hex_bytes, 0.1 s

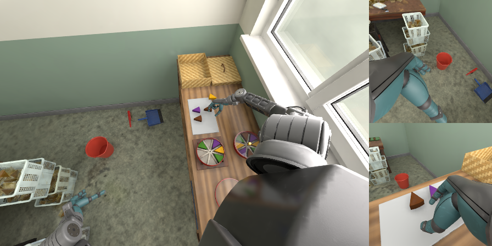R 205 823 476, -34 83 -44, -78 0 62, 28, tips 15 17 125, 15 76 126, 6 43 74, -10 41 66. L -424 679 -33, 23 81 55, 96 -29 2, 96, tips 15 12 123, 21 -106 124, 4 -106 125, -13 -107 122. Base. Camera 910, 0 90 43, 100 0 0

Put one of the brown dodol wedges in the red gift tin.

79A88B7DE724823943B5E800800800800800800800800800800800800800800800800800800000800800800800800800800800800800800800800800800
